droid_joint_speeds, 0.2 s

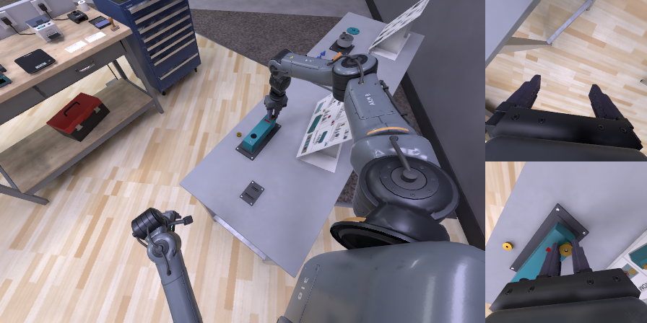R joints 69 72 -94 54 -66 9 -61, 398 -686 96, 0 1 -100, -70 -71 -1, 24. L joints 15 -9 -31 84 15 -101 52, 464 -9 62, -1 -5 -100, -56 83 -3, 94. Torso joints 548. Base. Camera 193 -55 812, 24 -40 -88, -86 -52 0

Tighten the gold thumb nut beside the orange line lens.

[-0.27, 0.00, 0.42, -0.03, -0.09, -0.13, 2.15, 0.84, 0.00, 0.00, 0.00, 0.00, 0.00, 0.00, 0.00, 0.00, 0.000, 0.000, 0.000, 0.00]
